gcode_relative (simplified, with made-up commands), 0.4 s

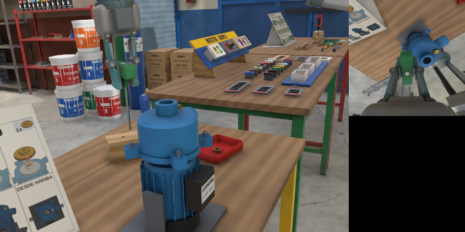R 882 209 330, -3 -2 -100, -55 -84 3, 20. Base. Camera 490 680 451, 50 -81 -31, -86 -51 -5

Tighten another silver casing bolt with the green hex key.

G91 G1 X-4.6 Y8.8 Z0.4 A-0.1 B0.0 C26.1 S11.8
